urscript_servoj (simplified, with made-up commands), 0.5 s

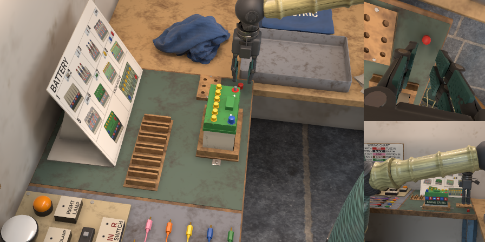R joints 130 69 44 109 -80 -78 -81, 658 -468 78, -1 0 -100, -91 -42 0, 32. Torso joints 604. Camera 124 715 1133, 38 -60 -70, -83 -55 2
servoj([2.2661, 1.2055, 0.7604, 1.9089, -1.3938, -1.3607, -1.4119])
rq_move(182)
set_torso([0.604])

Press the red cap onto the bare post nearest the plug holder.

servoj([2.2261, 1.2105, 0.7653, 1.9057, -1.4250, -1.3319, -1.4116])
set_torso([0.605])
